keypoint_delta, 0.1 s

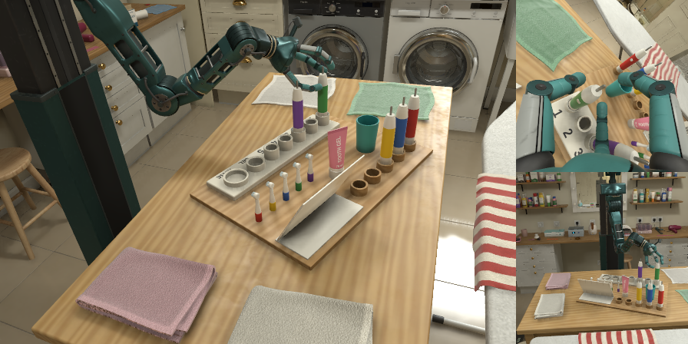R 138 453 1078, 86 50 -11, -8 -8 -99, 54, tips 0 -36 153, 30 18 153, -30 18 153. Base. Camera 635, -5 58 82, 100 8 0

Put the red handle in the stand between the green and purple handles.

R528487484500501504500500495t500500500i501500500m499500500 B500500500
